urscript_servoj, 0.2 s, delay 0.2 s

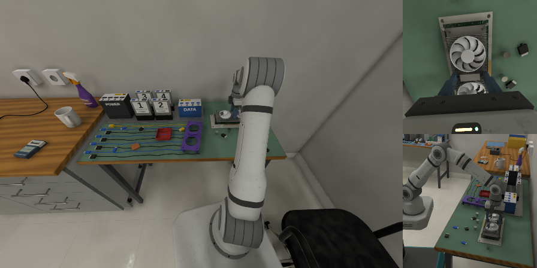R joints 23 35 84 0 61 -100, 616 -231 68, 0 0 -100, -98 21 -1, 62. Torso joints 408. Camera 2 131 590, 67 -17 -72, -24 -97 0
servoj([0.3943, 0.6028, 1.4714, 0.0005, 1.0620, -1.7538])
rq_move(111)
set_torso([0.408])

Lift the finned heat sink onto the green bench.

servoj([0.3928, 0.6012, 1.4756, 0.0003, 1.0594, -1.7522])
rq_move(216)
